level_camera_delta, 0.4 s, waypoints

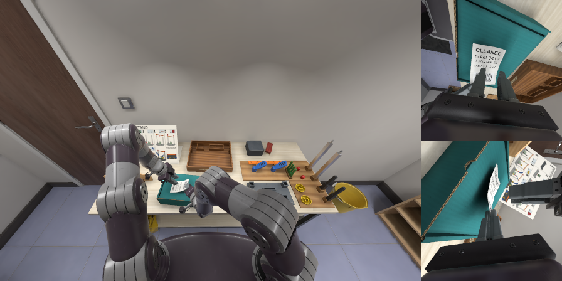R -132 764 391, -47 51 73, -59 -79 17, 0. L -207 747 420, 38 92 7, -8 -4 100, 28. Base. Camera 899, 0 71 71, 100 0 0

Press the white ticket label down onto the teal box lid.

R506517499500500496501 L500529498505500500500 B500500500
